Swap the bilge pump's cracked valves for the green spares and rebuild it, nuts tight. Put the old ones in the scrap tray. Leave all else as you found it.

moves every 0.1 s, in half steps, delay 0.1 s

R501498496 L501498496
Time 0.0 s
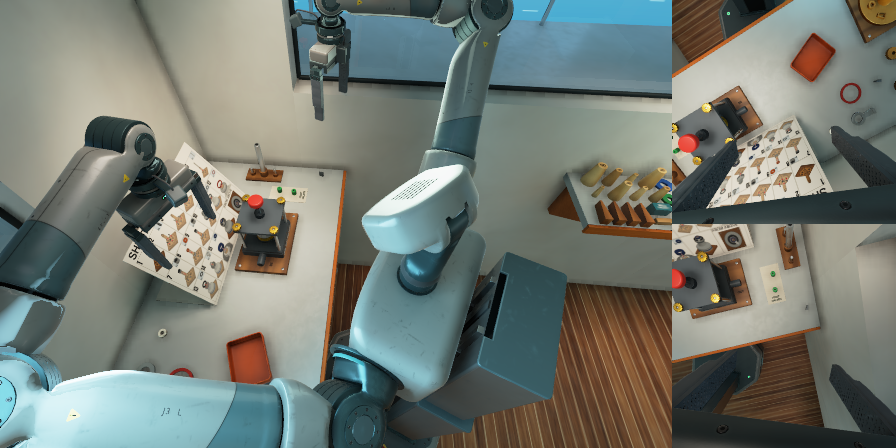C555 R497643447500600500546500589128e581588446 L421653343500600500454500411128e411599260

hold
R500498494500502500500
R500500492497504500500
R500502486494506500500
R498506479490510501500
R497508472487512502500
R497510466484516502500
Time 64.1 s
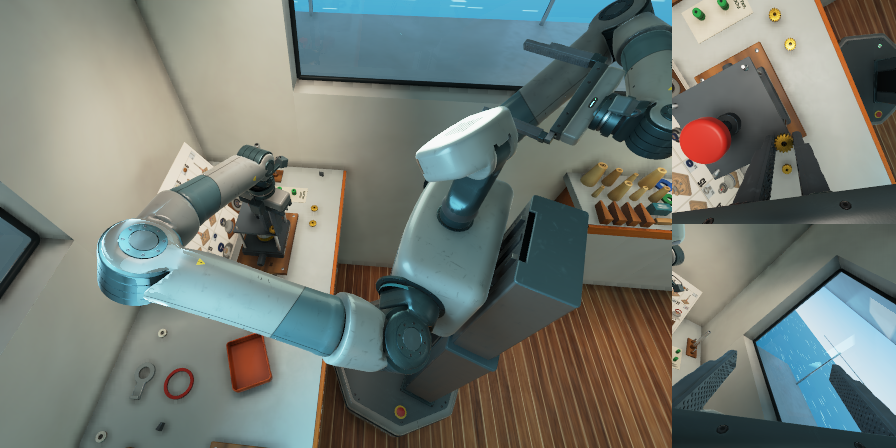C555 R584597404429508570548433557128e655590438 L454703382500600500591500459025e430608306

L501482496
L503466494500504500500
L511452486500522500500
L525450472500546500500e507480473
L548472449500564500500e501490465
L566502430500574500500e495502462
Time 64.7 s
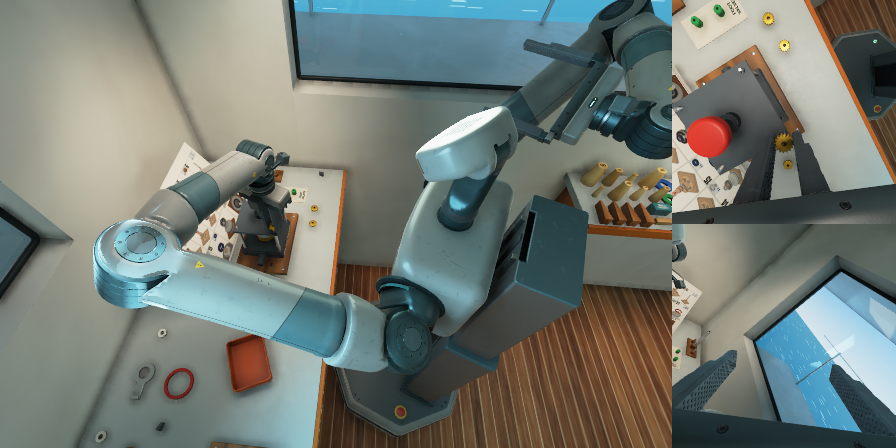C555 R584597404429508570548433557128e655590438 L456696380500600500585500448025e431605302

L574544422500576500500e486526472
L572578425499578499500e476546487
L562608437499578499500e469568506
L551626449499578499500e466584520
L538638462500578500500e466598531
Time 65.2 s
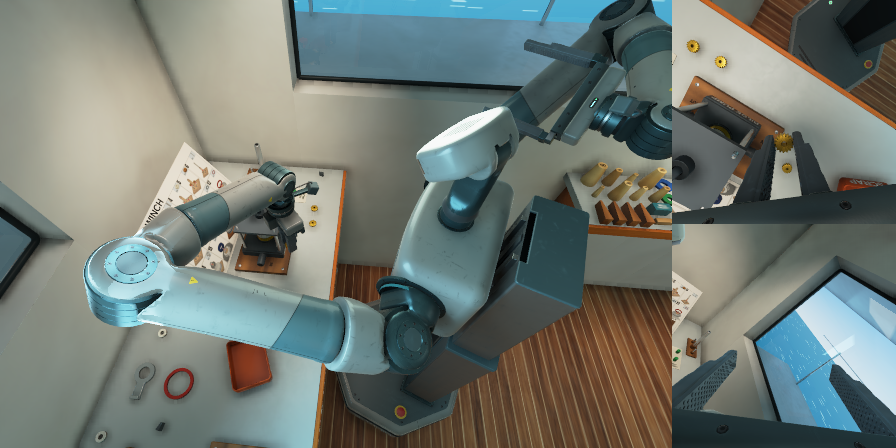C555 R584597404429508570548433557128e655590438 L468705368500600500553500415025e428610299

L529642470500578500500e468604536
L521644479500576500500e472608540
L515640487500574500500e476606538
L508610491500554500500e485586530
L504574496e490558518
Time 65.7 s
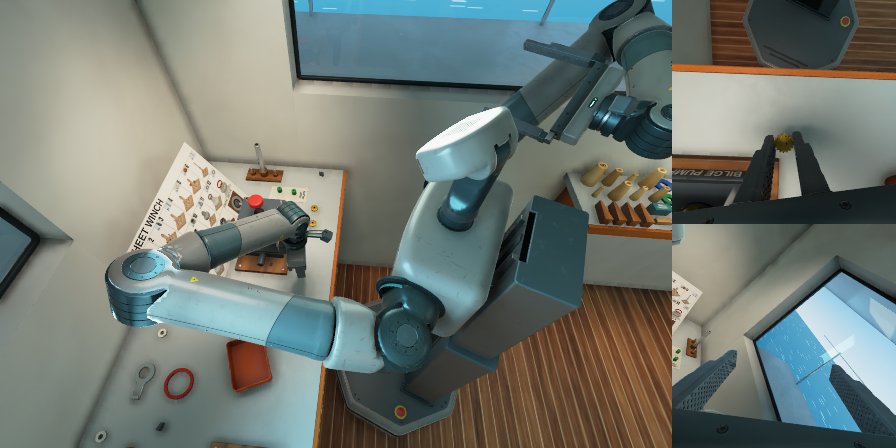C555 R584597404429508570548433557128e655590438 L473732362500600500504500400025e422629305

L503538497
L503516497500504500515
hold
hold
hold
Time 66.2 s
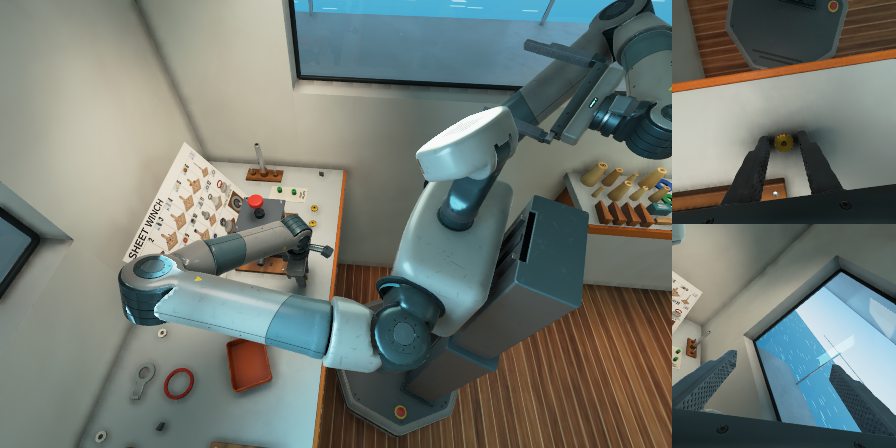C555 R584597404429508570548433557128e655590438 L474742362500600500490500400040e421637308

hold
hold
L500482500
L500460500
L493424507
L487396513e515418476
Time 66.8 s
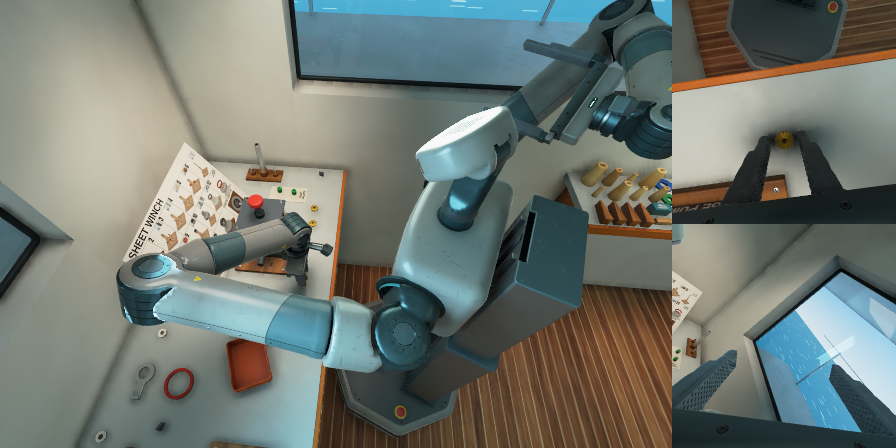C555 R584597404429508570548433557128e655590438 L473738362500600500490500400040e421633307

L475378526e520406472
L466374537500500500522e524408476
L458374546e524418476
L455374548e524428481
L454372550e523436483
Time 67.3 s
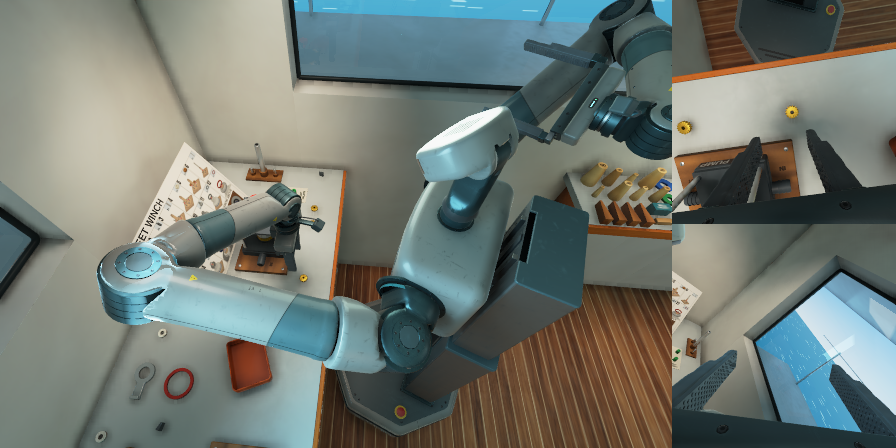C555 R584597404429508570548433557128e655590438 L468717368500600500490500400062e424620303

L455372548e523440489
L455374548e524446496
L454376553e523450503
L448382558e523458514
L440394567e520468528
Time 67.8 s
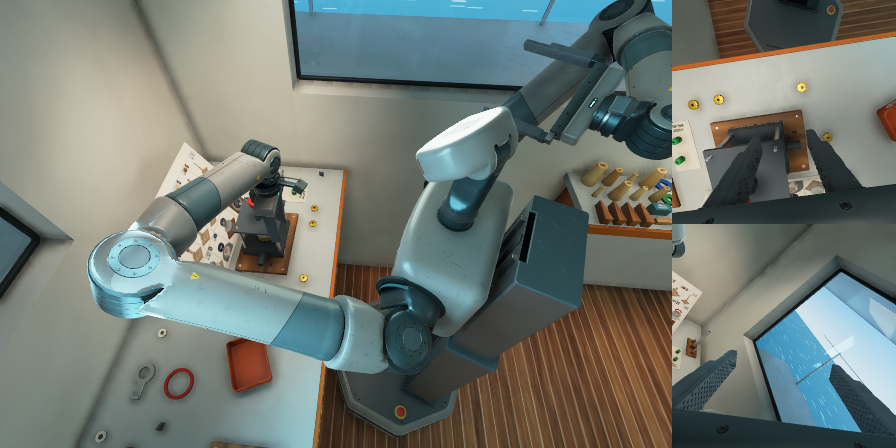C555 R584597404429508570548433557128e655590438 L458693379500600500490500400062e429608301

L430420577e514484542
L424446583e509498557
L431484575501500501500e502514558
L444518560e496526550
L465548536e490534535
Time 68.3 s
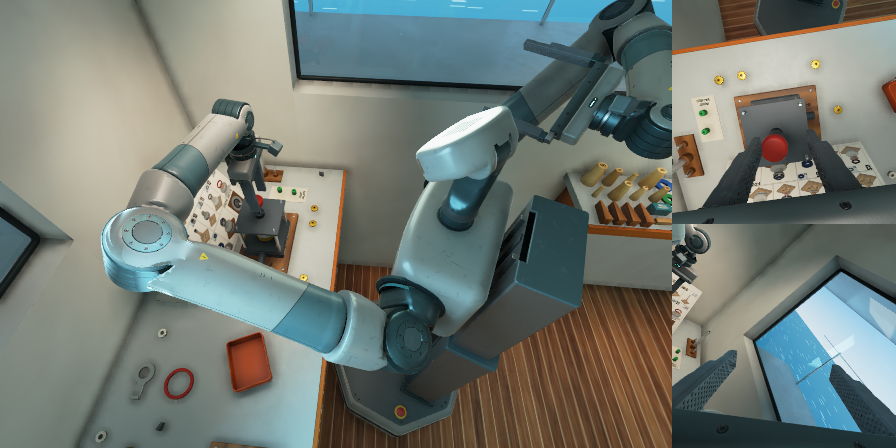C555 R584597404429508570548433557128e655590438 L445680393501600500490500400062e432605309

L482564519e487536521
L494560506
L500548500
L500528497
hold
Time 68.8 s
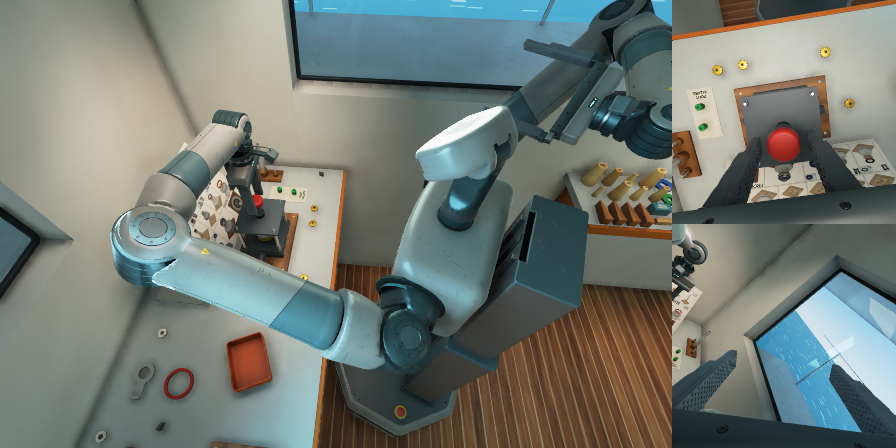C555 R584597404429508570548433557128e656590438 L442691397500600500490500400062e430611314

hold
hold
L501498499500500500460
L501498499500500500460
L501498499500500500460
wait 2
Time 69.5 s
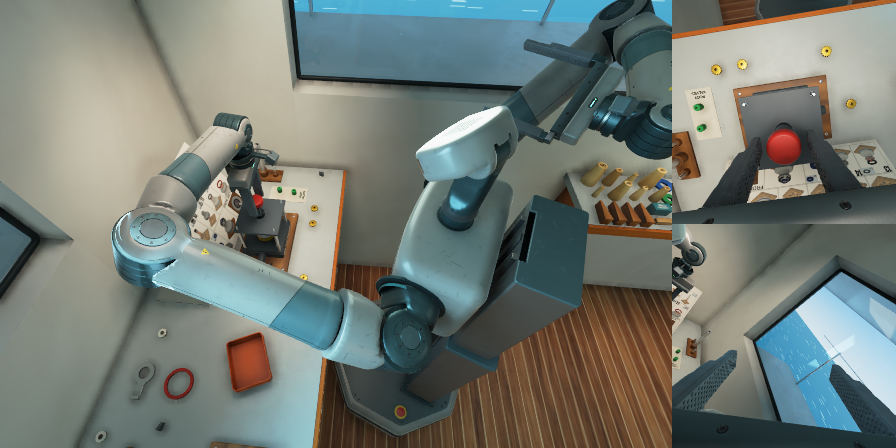C555 R584597404429508570548433557128e656590438 L442692397500600500490500400062e429612314

L501498496500500500460
L501498496500500500490
L501498496500500500490
L500498497500500500490
hold
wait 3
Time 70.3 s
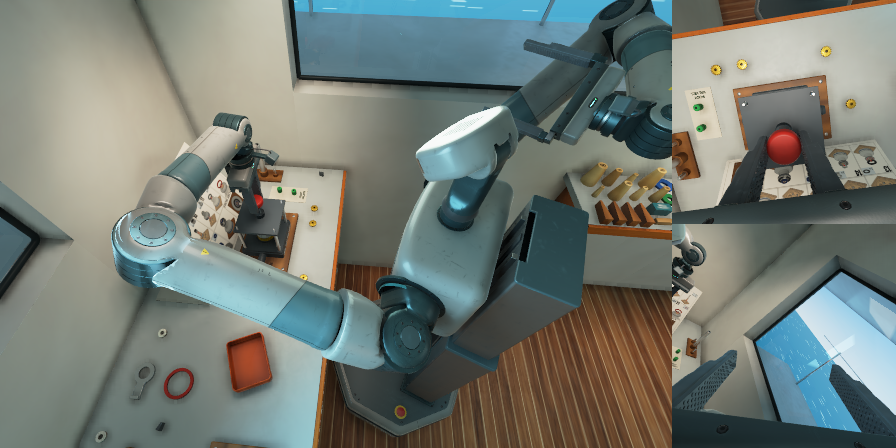C555 R584597404429508570548433557128e656590438 L442692397500600500490500400042e429612314

hold
L503474497
L503450497
L501422499
L501410496
L501402496e523454494
L504402496e524452493
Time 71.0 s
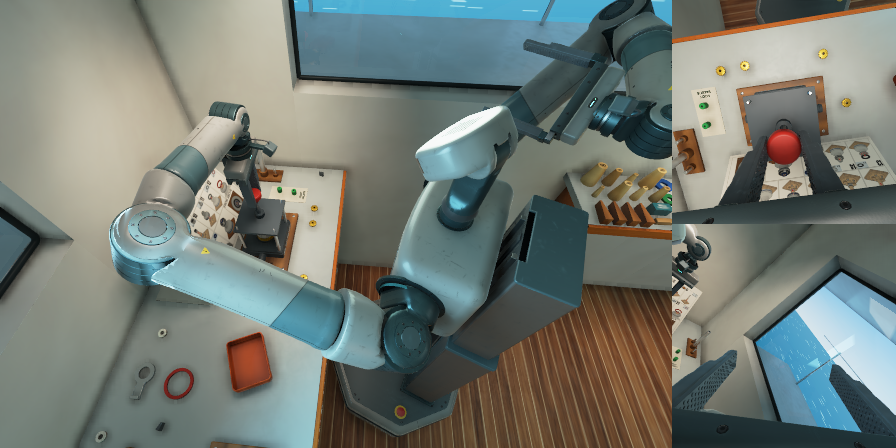C555 R584597404429508570548433557128e656590438 L442683397500600500490500400042e431608313

L521408493e527450493
L547416490
L583432481
L614452475
L633482471e527458496
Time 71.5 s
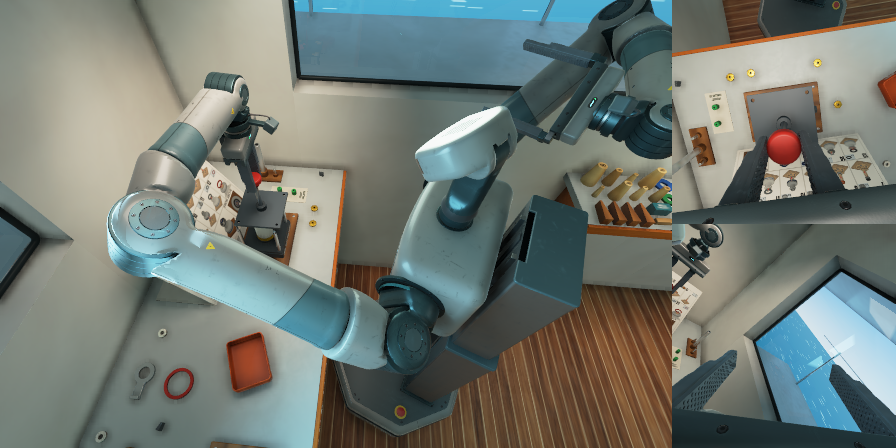C555 R584597404429508570548433557128e655590438 L447667396500600500490500400042e436599312

L638512468e524466504
L631548469e517480511
L619576471e509494523
L600602472e502510533
L580620475e493526541
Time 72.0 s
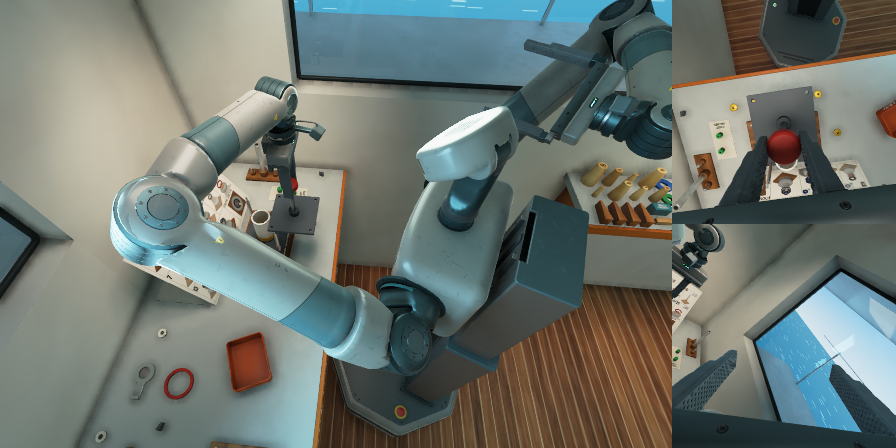C555 R584597404429508570548433557128e655590438 L474672391499600500490500400042e440593314

L563632478e488540547
L547638481e483550551
L531640486e482556552
L518634490
L511606494
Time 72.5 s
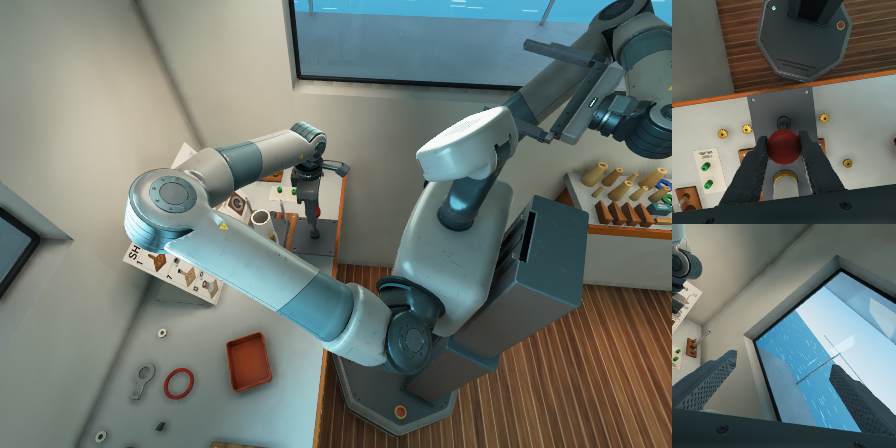C555 R584597404429508570548433557128e655590438 L484695388500600500490500400042e438600322

L507570496
L503536497
L501514496501500501520
L501504496
hold
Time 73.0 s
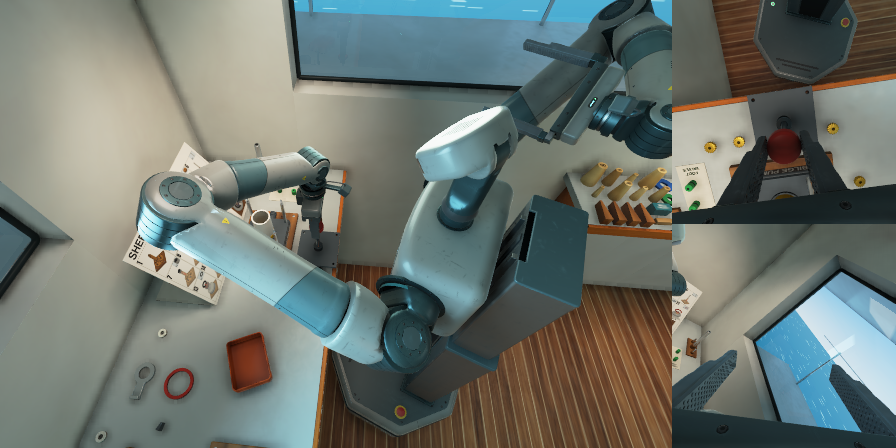C555 R584597404429508570548433557128e655590438 L485710387500600500490500400062e436607328

hold
hold
hold
hold
L500466497
L499434499
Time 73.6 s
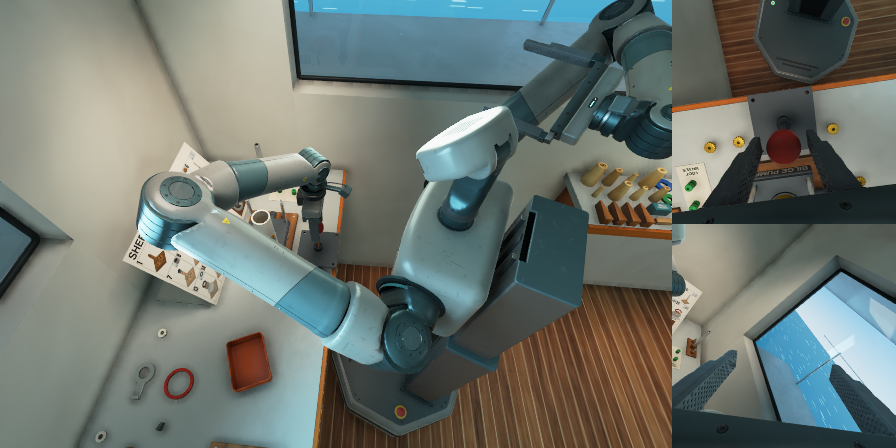C555 R584597404429508570548433557128e655590438 L485710387500600500490500400062e436607327

L482406502e508456458
L460400506e505460449
L425412513e493480445
L394432522500500500512e484500448
L370462526e474522458
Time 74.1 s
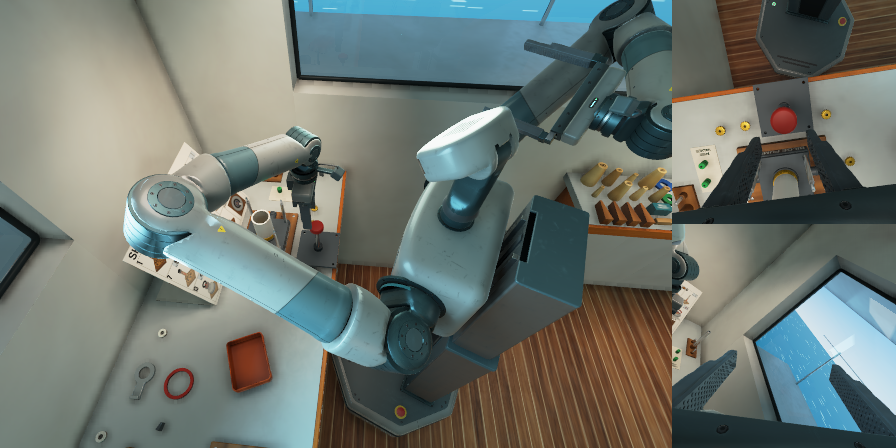C555 R584597404429508570548433557128e655590438 L476693389500600500490500400062e436601318

L359490529e472536469
L356518529500500500500e469548483
L360540528e470556493
L381564523
L404584518
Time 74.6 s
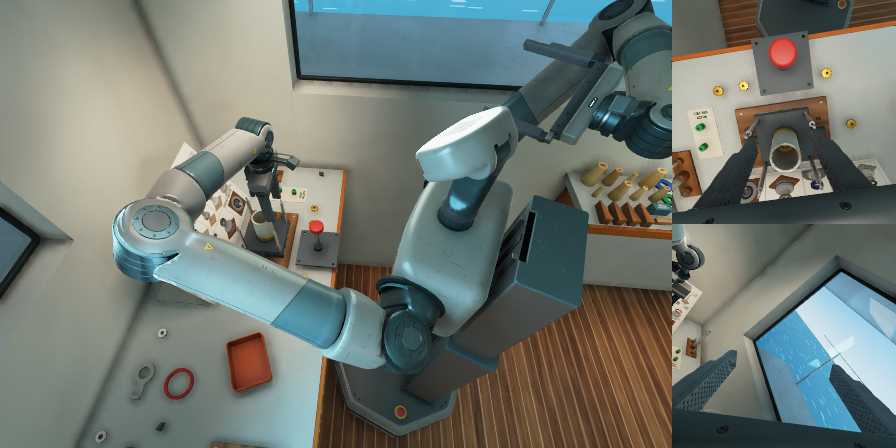C555 R584597404429508570548433557128e655590438 L449696396501600500490500400074e430610315

L442606510
L470620504
L490626501e482568521
L499620499e485564521
L500596497e489550517
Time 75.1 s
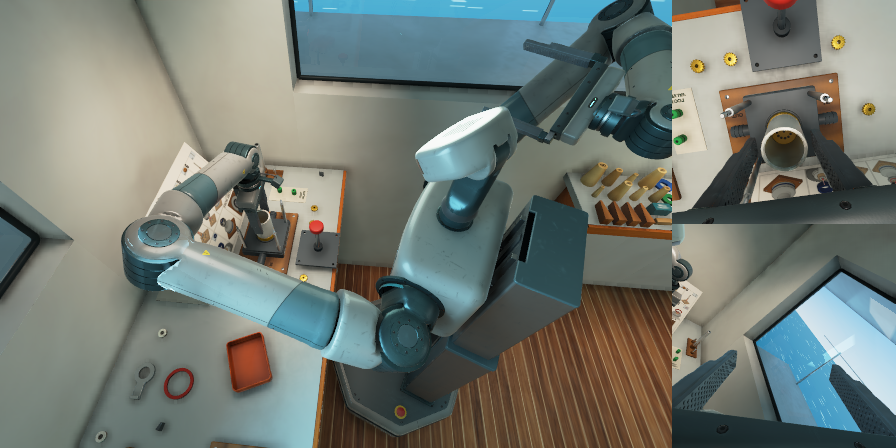C555 R584597404429508570548433557128e655590438 L442715397500600500490500400074e427621317

L501568499
L501544499
L503532497
hold
hold
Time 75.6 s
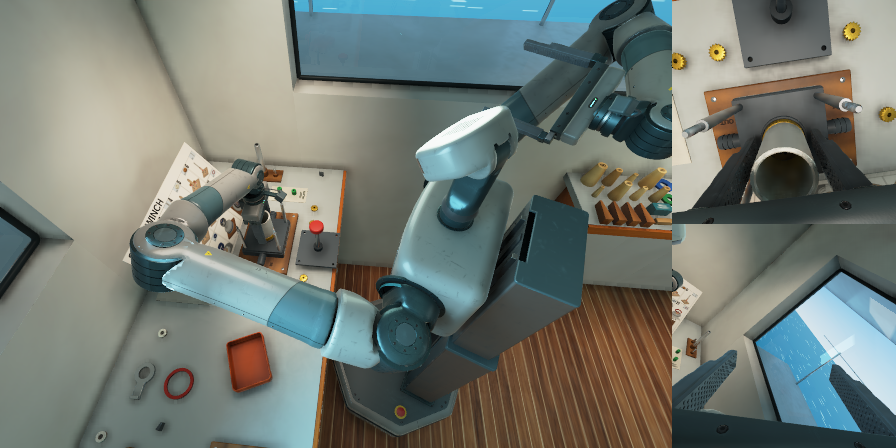C555 R584597404429508570548433557128e656590438 L442728397500600500490500400074e425629320

L501502499
hold
L500500497500500500460
L500498497500500500460
L500498497500500500460
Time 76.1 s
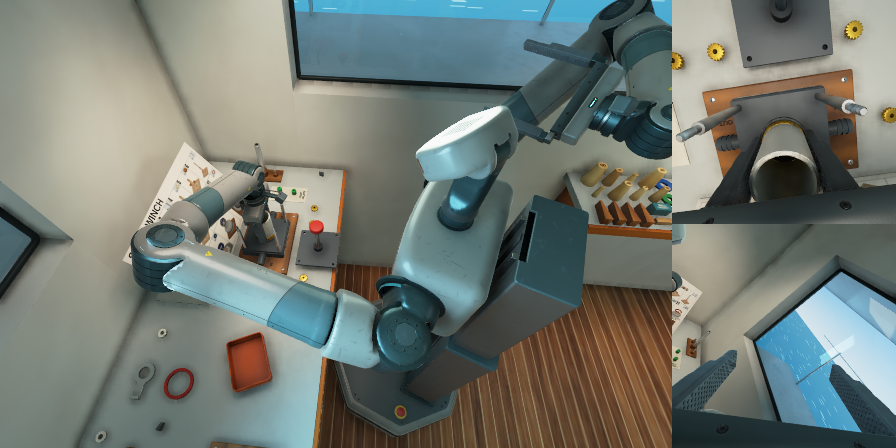C555 R584597404429508570548433557128e656590438 L442729397500600500490500400058e425630320

L500498497500500500490
L501498499500500500490
L501498499500500500490
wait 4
L500476497
L501456493
L503432480
L505424458
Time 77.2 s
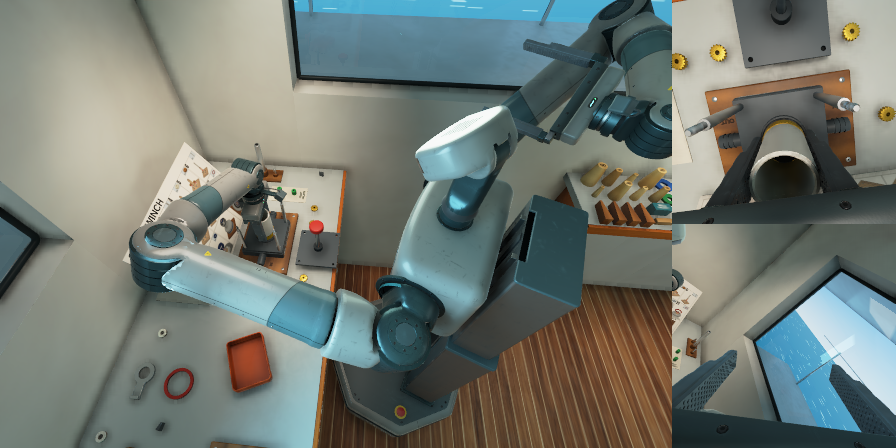C555 R584597404429508570548433557128e656590438 L442725397500600500490500401058e425629319

L507434419e497452421
L511454387e494458395
L520486366e489476380
L532514360e489494386
L547538364e489508397
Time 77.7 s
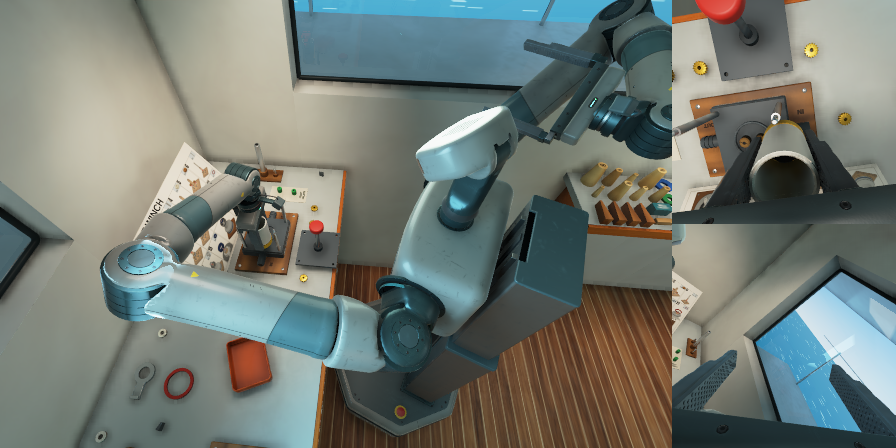C555 R584597404429508570548433557128e656590438 L444716380500600501490501401058e424620304

L561552372e491518415
L571564382e491528432
L576572392e490538448
L569586408e486552466
L556592429e484564485
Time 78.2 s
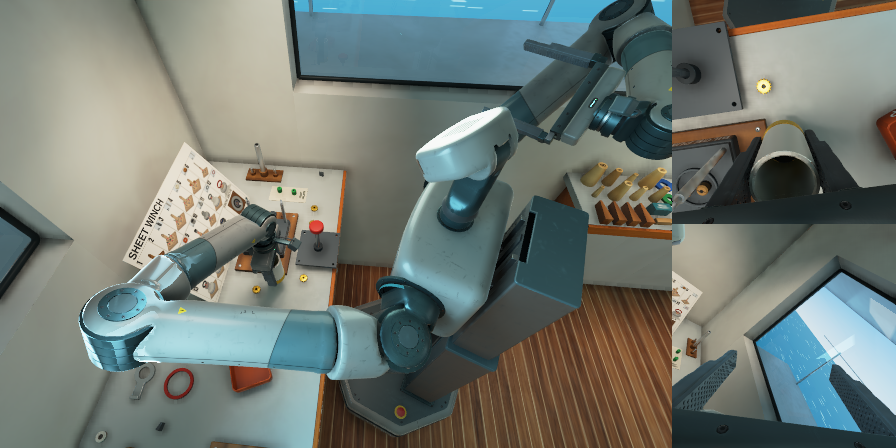C555 R584597404429508570548433557128e655590438 L457729355499600500490500400058e422626286

L539580454e484560496
L521558476e490544504
L510530490
L504514496500500500516
L503504500
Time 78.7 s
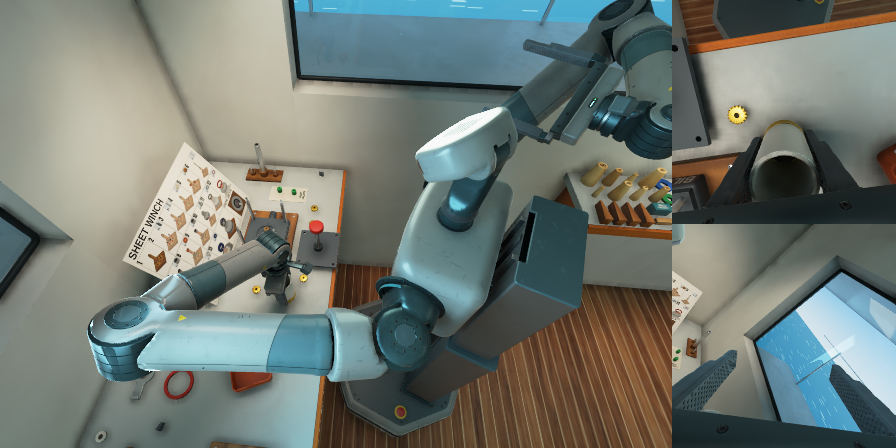C555 R584597404429508570548433557128e655590438 L461741349500600500490500400058e420634286

hold
hold
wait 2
L501480499
L501458499
L501426499
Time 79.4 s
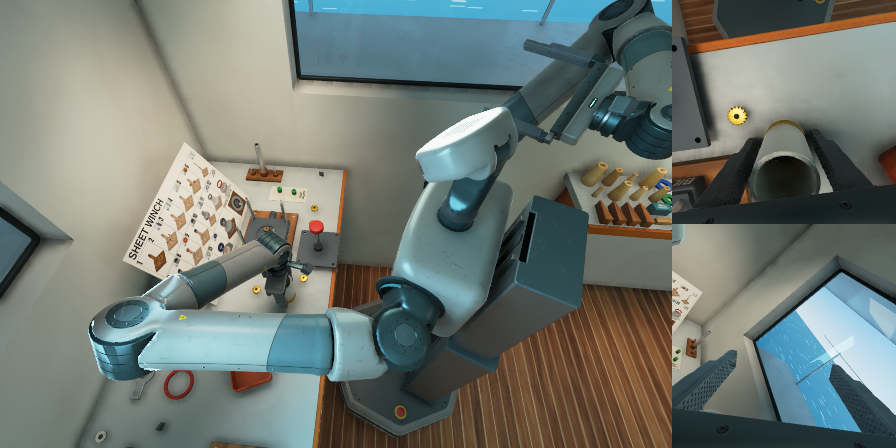C555 R584597404429508570548433557128e655590438 L461741349500600500490500400074e420634287

L501402499e520426474
L501384499e525416469
L500376500500496500500e531410466
L493382513500474500500e531418477
L482394530500450500500e528426494
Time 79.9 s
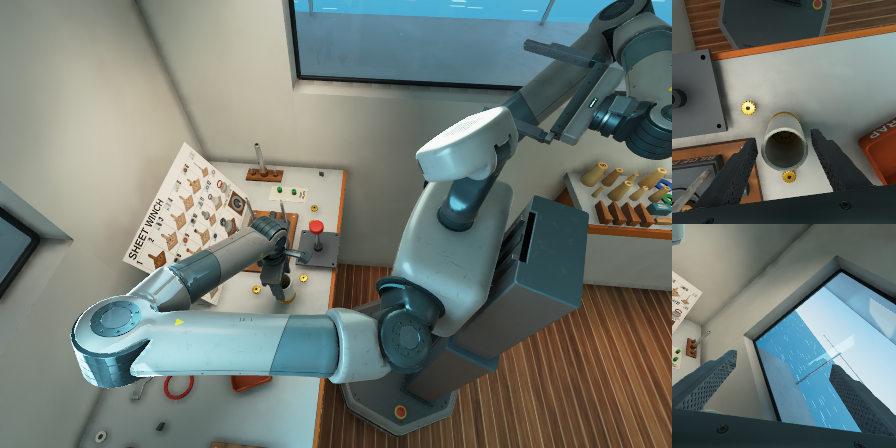C555 R584597404429508570548433557128e655590438 L461723349500600500490500400074e424621282

L465410558500430500500e523440522
L450424582499422499460e517450545
L437440601500418500460e513462566
L430454611500418500460e510472578
L424472616500416500487e508482586
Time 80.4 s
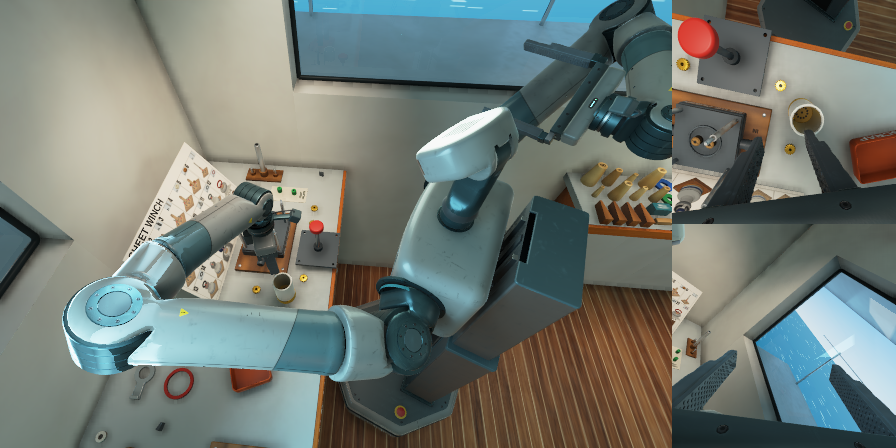C555 R584597404429508570548433557128e655590438 L454706360500600500531500405041e428609285

L424488616501416501500e506494596
L430514614501416501500e504508602
L440540609501416501500e504520605
L464572594501418501500e502532603
L485596575501418501500e502538595
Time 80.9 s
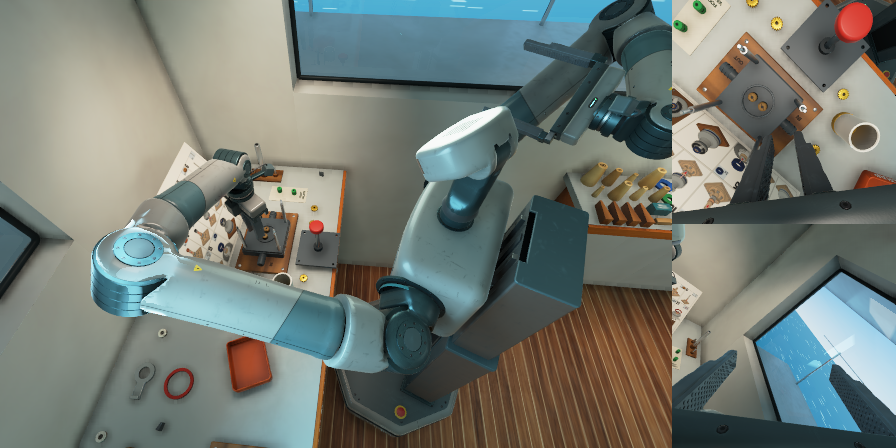C555 R584597404429508570548433557128e655590438 L439706385501600499581499441028e429610308

L510604549501418501500
L524600530501420501500
L526570514501442501500
L518540504501466501500
L508514500
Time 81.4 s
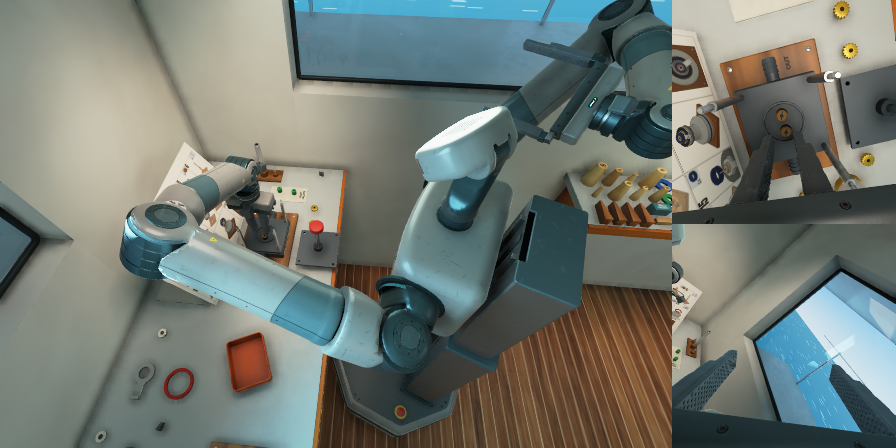C555 R584597404429508570548433557128e655590438 L441723394501600499599499486028e430615320

hold
hold
hold
L500514497
L500526497
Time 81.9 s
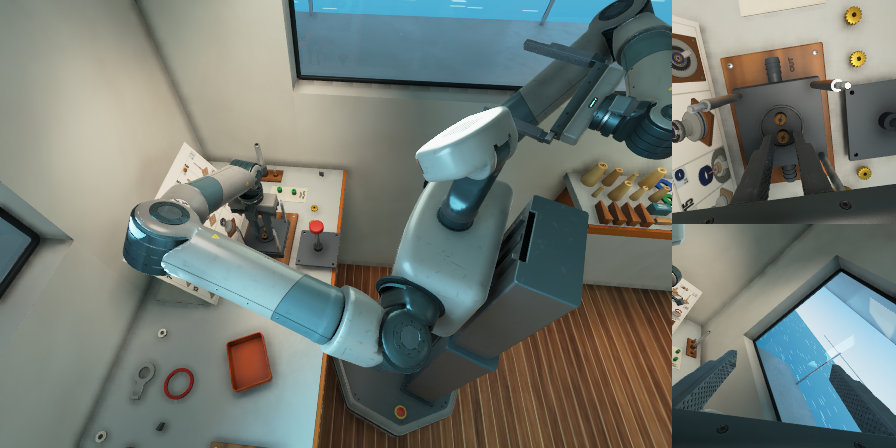C555 R584597404429508570548433557128e655590438 L442724394500600500599500490028e430615321

L500532497
L499528499
hold
hold
hold
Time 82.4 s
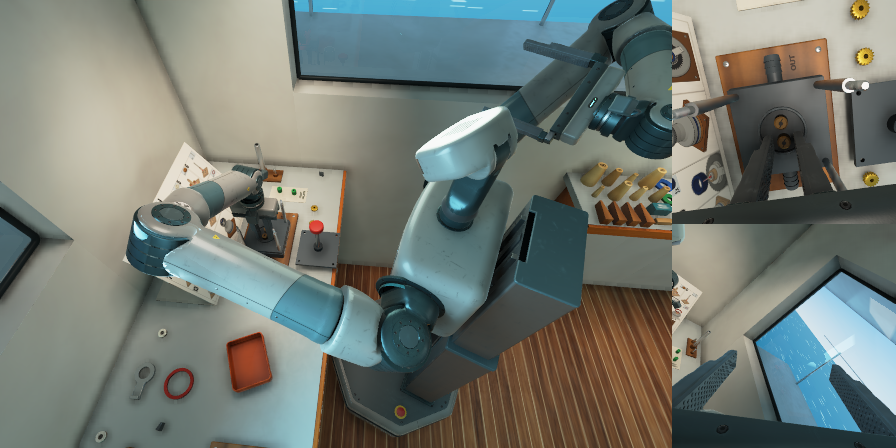C555 R584597404429508570548433557128e655590438 L441729394500600500599500490028e429618322

hold
L501500496501500501472
hold
hold
L500498497
hold
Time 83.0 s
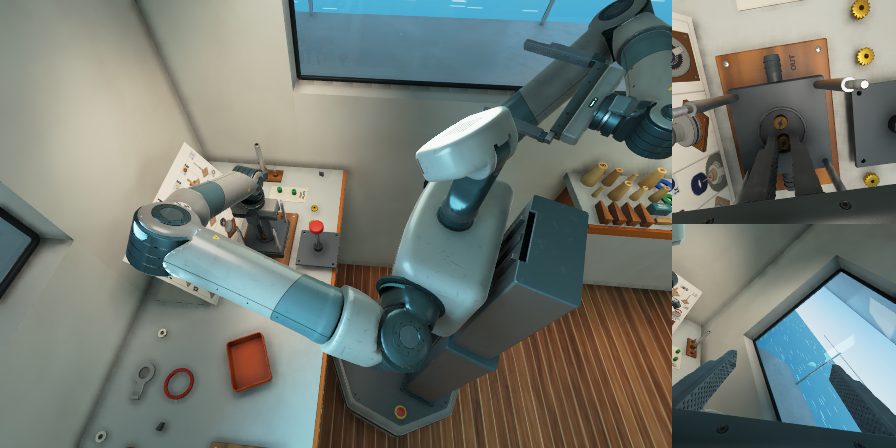C555 R584597404429508570548433557128e655590438 L441730394500600500599500490016e429618322

hold
L500478497
L500456494
L501430479
L501418456e508446446
L502426421e504444419
L501440391e501450394
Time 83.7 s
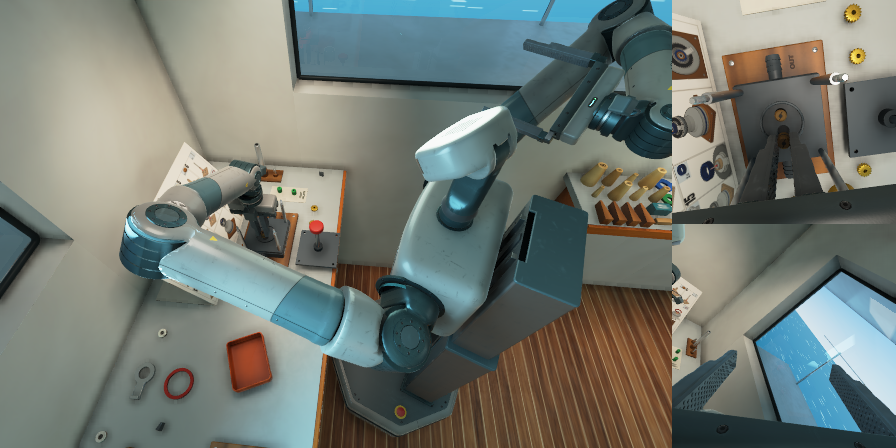C555 R584597404429508570548433557128e655590438 L441720390499600501599501490016e430611314

L502466370e495466377
L500486357e495480369
L502504353e488508361
L502510353e486530352
L503516351e486554343
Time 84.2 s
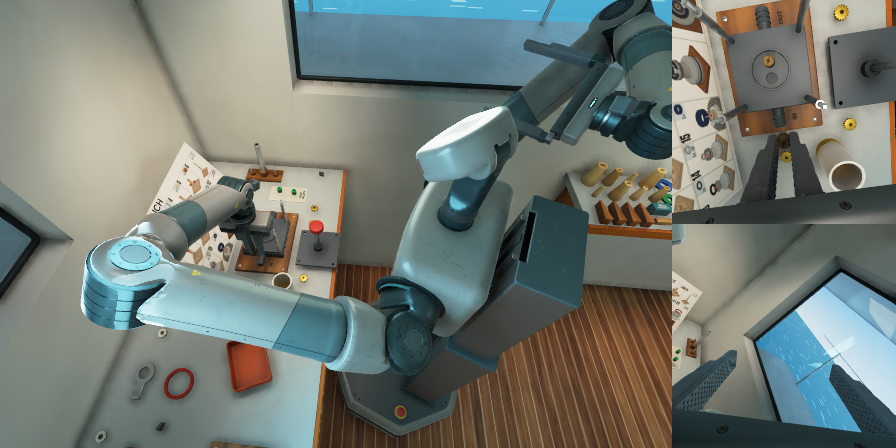C555 R584597404429508570548433557128e655590438 L441715369500600501599501490016e429606294

L500518352e493564339
L502520353e502576333
L502522353e514580332
L502522353e529578334
L502526353e541586333
